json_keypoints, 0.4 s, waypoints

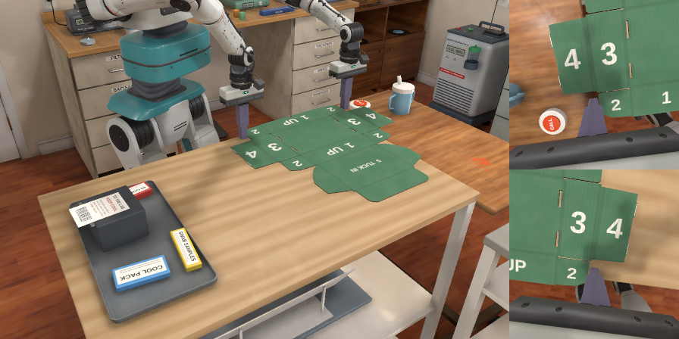R 341 5 12, 0 0 -100, -38 -93 0, 0. L 498 390 10, 0 0 -100, -37 -93 0, 0. Base. Camera 1142 -991 695, -51 67 -54, 80 60 -1
{"right": {"points": [340.1, 5.1, 132.0, 344.3, 13.9, 12.0, 336.8, -4.6, 12.1]}, "left": {"points": [498.4, 390.3, 130.0, 494.6, 381.0, 10.1, 502.1, 399.6, 10.0]}, "base": [0.0, 0.0, 0.000]}

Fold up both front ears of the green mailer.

{"right": {"points": [343.6, 10.9, 129.9, 347.7, 20.1, 9.9, 340.1, 1.3, 9.9]}, "left": {"points": [496.3, 384.9, 129.8, 492.7, 375.6, 9.8, 500.2, 394.2, 9.8]}}
